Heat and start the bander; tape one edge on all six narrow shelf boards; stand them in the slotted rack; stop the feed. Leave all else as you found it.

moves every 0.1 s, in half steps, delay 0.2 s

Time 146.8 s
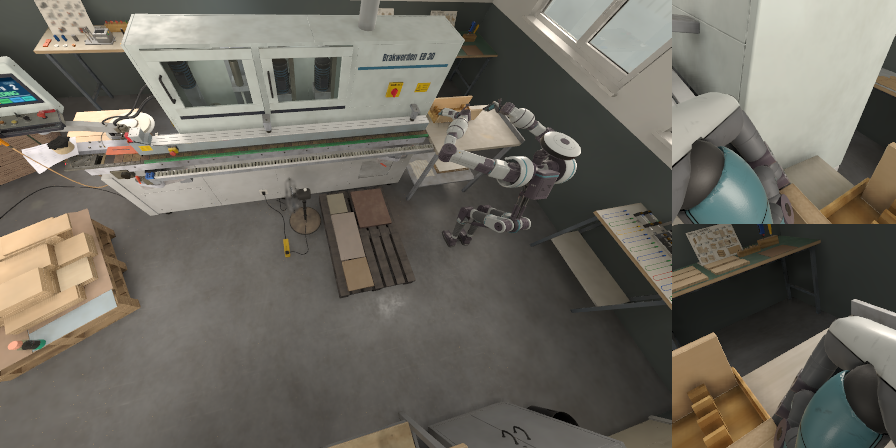C563 R893842756446575538560502580000t530554600i526561654m509554593e999825658 L783841731506571570598510482000t530445600i523425657m509445593e753825588

R464496487i507467482
hold
R465496489 L537494509
R465476489 L539472508
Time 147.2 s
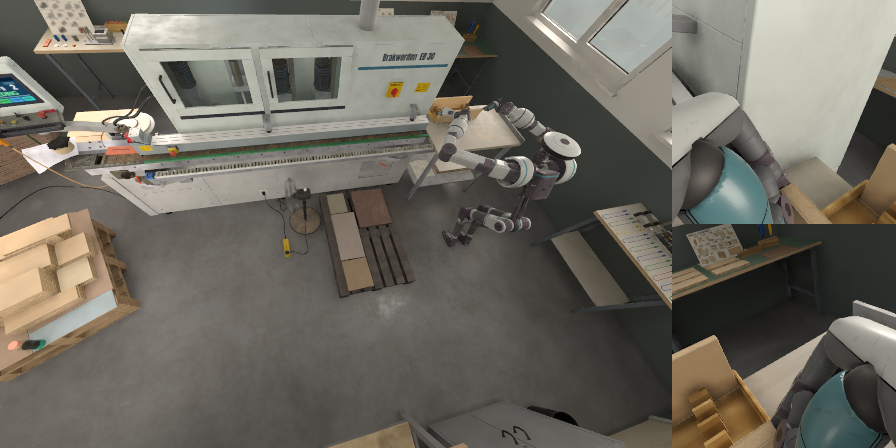C563 R893841756446575538559502580000t530554600i526560654m509554593e999826658 L783841731505571570598510482000t530445600i523425657m509445593e753825588

R467450488 L539446508
R465434501 L539432521
R460438520e461466517 L534438539e522478541
R454462553e444470521 L526460573e534482558
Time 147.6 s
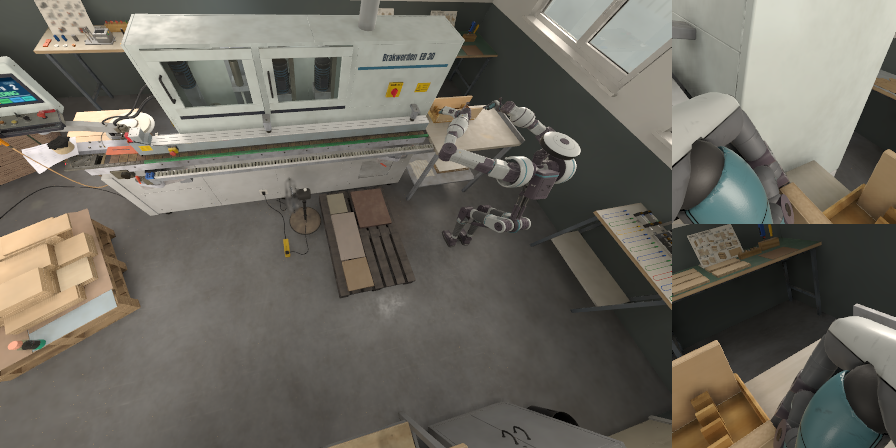C563 R893835756446575538559502580000t530554600i526559654m509554593e999822659 L783835731506571571598510482000t530445600i523424657m509445593e754823590

R447484581e428480524 L520482599e547490573
R443500595e413488524 L518498612e553498577
R443500597e406488523 L517500615e557496578
R444496592e401486520 L517494610e562494579
